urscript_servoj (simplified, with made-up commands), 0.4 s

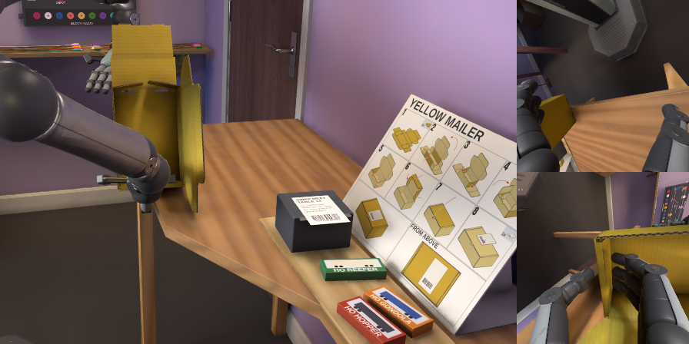R joints 89 71 -124 118 -14 25 52, 427 -136 846, 8 86 -50, 5 50 86, 26, tips 0 -23 145, 23 21 146, 0 21 146, -23 21 146. L joints 107 66 -107 118 -72 35 26, 397 224 938, -26 -46 -85, 43 73 -53, 126, tips 0 95 132, 23 -93 134, 0 -93 134, -23 -93 134. Torso joints 673. Base. Camera 258 -1339 1386, 31 87 -38, 95 -32 5
right: servoj([1.5481, 1.2375, -2.1605, 2.0613, -0.2360, 0.4299, 0.9013])
right: rq_move(202)
right: set_thumb([0.000, -0.023, 0.145])
right: set_index([0.023, 0.021, 0.146])
right: set_middle([0.000, 0.021, 0.146])
right: set_ring([-0.023, 0.021, 0.146])
left: servoj([1.8691, 1.1471, -1.8631, 2.0549, -1.2509, 0.6094, 0.4572])
left: rq_move(0)
left: set_thumb([0.000, 0.095, 0.132])
left: set_index([0.023, -0.093, 0.134])
left: set_middle([0.000, -0.093, 0.134])
left: set_ring([-0.023, -0.093, 0.134])
set_torso([0.673])
set_base([0.000, 0.000, 0.0000])

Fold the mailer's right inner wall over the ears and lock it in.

right: servoj([1.5482, 1.2366, -2.1598, 2.0620, -0.2361, 0.4287, 0.9026])
right: rq_move(227)
right: set_thumb([0.000, -0.015, 0.145])
right: set_index([0.023, 0.014, 0.146])
right: set_middle([0.000, 0.015, 0.146])
right: set_ring([-0.023, 0.013, 0.147])
left: rq_move(1)
left: set_thumb([0.000, 0.079, 0.143])
left: set_index([0.023, -0.077, 0.144])
left: set_middle([0.000, -0.077, 0.144])
left: set_ring([-0.023, -0.077, 0.144])
set_base([0.000, 0.000, -0.0004])
